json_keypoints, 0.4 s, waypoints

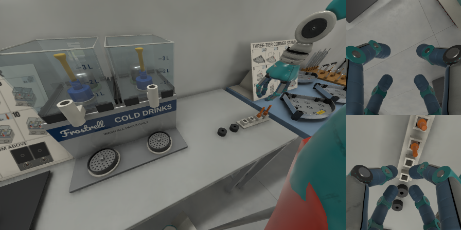R 229 -584 871, 7 0 -100, -67 74 -5, 24, tips 0 -19 123, 18 0 123, 0 19 123, -18 0 123. L 271 428 943, 1 0 -100, 0 -100 0, 45, tips 0 30 123, 29 0 123, 0 -29 123, -29 0 123. Base. Head -38 40. Camera 143 -52 1102, 60 -47 -64, -62 -79 0
{"right": {"points": [220.8, -584.1, 990.3, 244.0, -600.1, 871.7, 214.8, -567.6, 869.6], "thumb": [0.0, -18.5, 123.0], "index": [18.1, 0.0, 122.7], "middle": [0.0, 18.6, 123.2], "ring": [-18.4, 0.0, 122.9]}, "left": {"points": [270.2, 428.2, 1063.2, 271.3, 395.8, 943.2, 271.4, 461.0, 943.3], "thumb": [0.0, 29.6, 123.2], "index": [29.1, 0.0, 122.9], "middle": [0.0, -29.1, 122.9], "ring": [-29.1, 0.0, 122.9]}, "base": [0.0, 0.0, 0.000], "head": [-0.665, 0.697]}

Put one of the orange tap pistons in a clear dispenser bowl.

{"right": {"points": [206.5, -604.5, 964.2, 229.7, -620.5, 845.5, 200.8, -588.3, 843.5], "index": [18.4, 0.0, 122.8], "middle": [0.0, 18.4, 122.8], "ring": [-18.7, 0.0, 123.0]}, "left": {"points": [270.7, 428.2, 1063.1, 271.8, 395.4, 943.0, 271.8, 461.5, 943.2], "index": [29.7, 0.0, 122.6], "middle": [0.0, -29.6, 122.6], "ring": [-29.6, 0.0, 122.6]}, "base": [0.2, -0.1, 0.000]}
